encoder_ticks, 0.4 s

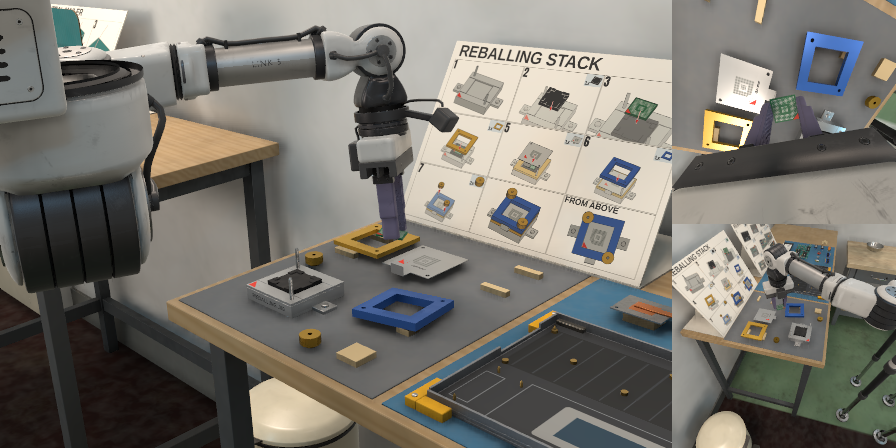R joints -87 95 88 99 -103 -89 27, 655 285 84, 2 -15 -99, -62 -78 11, 34. Torso joints 606. Base. Camera 189 -650 471, 36 87 -34, 92 -40 -5
1054,3124,3050,3172,872,1040,2352,34,606,0,0,2048

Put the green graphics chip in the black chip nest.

873,3073,3015,3300,875,1018,2660,0,609,0,0,2048
